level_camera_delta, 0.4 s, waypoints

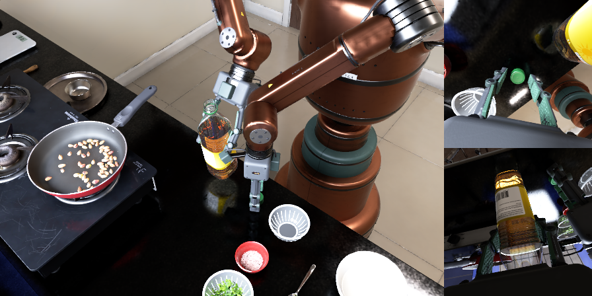R -43 783 738, -38 80 -47, 78 0 -63, 73. L 66 900 652, 0 100 0, 20 0 98, 58. Camera 924, -2 74 68, 100 3 0

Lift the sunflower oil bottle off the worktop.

R500502500491500507497 L500501501
